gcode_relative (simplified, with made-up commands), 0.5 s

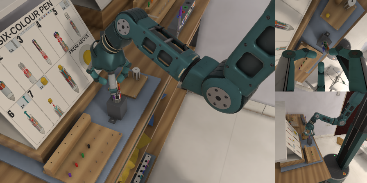R 490 -71 158, 0 -1 -100, -99 -16 0, 35, tips 0 -22 137, 28 16 144, -20 12 137. Base. Camera 146 419 760, 32 -61 -73, -89 -46 0

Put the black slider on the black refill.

G91 G1 X-11.4 Y49.8 Z-22.7 A0.2 B-0.1 C18.0 S14.4
M100 (thumb) 0.0 1.1 -0.4
M100 (index) -5.0 -2.3 -3.5
M100 (middle) 2.3 -1.4 -0.8
